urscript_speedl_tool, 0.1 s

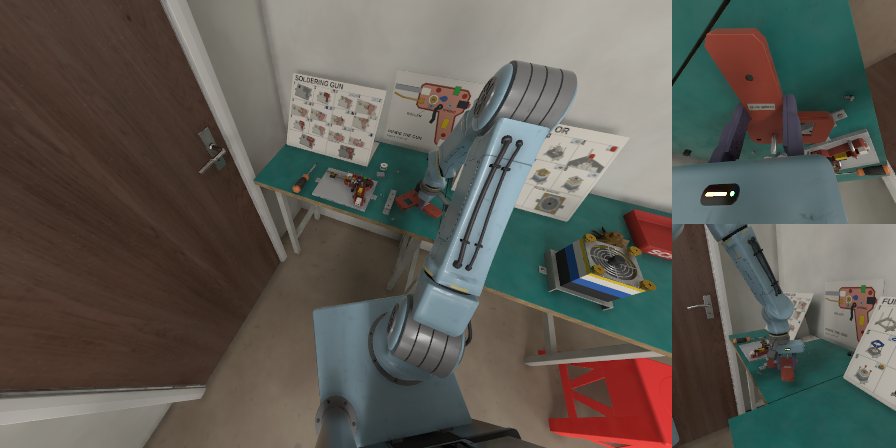R 313 632 523, 0 100 0, -74 0 -67, 39. Head -9 55. Camera 687, 0 82 57, 100 0 0

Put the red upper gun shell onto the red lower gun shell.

speedl(in_tool([-0.226, 0.126, -0.038, -0.01, 0.02, 0.90]), a=5)
rq_move(255)
set_head([0.00, 0.00])
